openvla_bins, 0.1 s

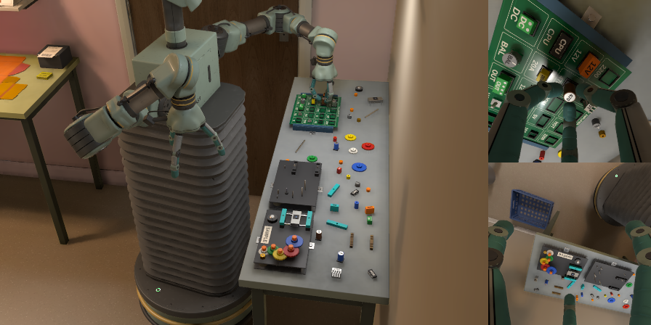R -140 -20 1473, 4 81 59, 38 -56 74, 142, tips 0 -82 147, 71 41 147, -71 41 147. L 310 -252 2216, 6 81 59, 61 -50 61, 21, tips 0 18 146, 16 -9 146, -16 -9 147. Base. Camera 1164, -4 -81 -59

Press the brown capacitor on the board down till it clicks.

128 128 128 128 128 128 255 128 128 128 128 128 128 128 128 128 128 125 126 128 128 128 24 128 126 128 127 128 128 129 128 128 128 128 128
